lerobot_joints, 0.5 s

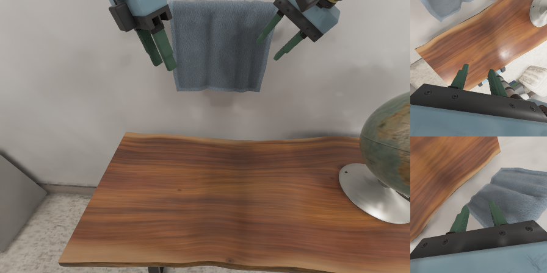R joints 132 30 -127 85 -47 50 -121, 562 -117 1198, 35 42 -84, 27 81 52, 46. L joints 126 32 -111 89 126 -77 8, 478 119 1192, 7 -25 -97, -68 -72 14, 45. Torso joints 315. Camera 102 5 1350, 71 5 -71, 7 -100 0
{"right_j1.pos": 131.8, "right_j2.pos": 30.2, "right_j3.pos": -127.0, "right_j4.pos": 85.2, "right_j5.pos": -46.5, "right_j6.pos": 49.7, "right_j7.pos": -120.9, "right_grip.pos": 41, "left_j1.pos": 126.2, "left_j2.pos": 32.2, "left_j3.pos": -111.0, "left_j4.pos": 89.2, "left_j5.pos": 125.9, "left_j6.pos": -76.9, "left_j7.pos": 8.2, "left_grip.pos": 41, "t1.pos": 315.4}

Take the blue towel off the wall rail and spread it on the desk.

{"right_j1.pos": 124.4, "right_j2.pos": 42.1, "right_j3.pos": -126.4, "right_j4.pos": 96.5, "right_j5.pos": -43.7, "right_j6.pos": 29.0, "right_j7.pos": -113.3, "right_grip.pos": 41, "left_j1.pos": 119.0, "left_j2.pos": 35.7, "left_j3.pos": -108.9, "left_j4.pos": 96.7, "left_j5.pos": 108.7, "left_j6.pos": -58.8, "left_j7.pos": -13.5, "left_grip.pos": 41, "t1.pos": 316.4}
